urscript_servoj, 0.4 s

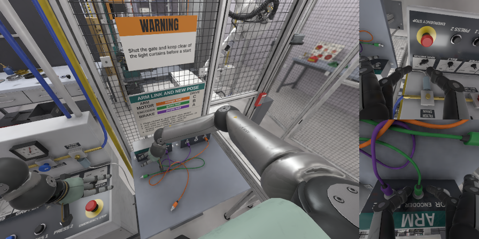R joints 74 21 -108 86 -49 -36 52, 608 -62 920, 45 4 -89, -10 100 0, 30, tips 0 -25 145, 23 94 136, 0 23 146, -23 94 136. L joints 103 58 -116 135 -69 -24 73, 451 253 1080, 34 0 -94, 0 100 0, 30, tips 0 25 145, 23 -101 131, 0 -23 147, -23 -99 132. Torso joints 907. Base. Head -22 42. Camera 133 -30 1640, 69 -28 -67, -38 -93 0
servoj([1.2985, 0.3596, -1.8835, 1.4994, -0.8511, -0.6232, 0.9086]) # right
rq_move(194) # right
set_thumb([0.000, -0.025, 0.145]) # right
set_index([0.023, 0.094, 0.136]) # right
set_middle([0.000, 0.023, 0.146]) # right
set_ring([-0.023, 0.094, 0.136]) # right
servoj([1.7939, 1.0092, -2.0161, 2.3475, -1.2069, -0.4254, 1.2763]) # left
rq_move(195) # left
set_thumb([0.000, 0.025, 0.145]) # left
set_index([0.023, -0.101, 0.131]) # left
set_middle([0.000, -0.023, 0.147]) # left
set_ring([-0.023, -0.099, 0.132]) # left
set_torso([0.907])
set_base([0.000, 0.000, 0.0000])
set_head([-0.3866, 0.7333])

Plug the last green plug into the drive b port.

servoj([1.3665, 0.4005, -1.8506, 1.6524, -0.9811, -0.6415, 1.0289]) # right
rq_move(196) # right
set_thumb([0.000, -0.024, 0.145]) # right
set_index([0.023, 0.102, 0.129]) # right
set_middle([0.000, 0.024, 0.146]) # right
set_ring([-0.023, 0.102, 0.129]) # right
servoj([1.7963, 1.0101, -2.0152, 2.3497, -1.2090, -0.4236, 1.2778]) # left
set_index([0.023, -0.103, 0.129]) # left
set_middle([0.000, -0.022, 0.146]) # left
set_ring([-0.023, -0.103, 0.128]) # left
set_torso([0.906])
set_head([-0.3847, 0.7333])
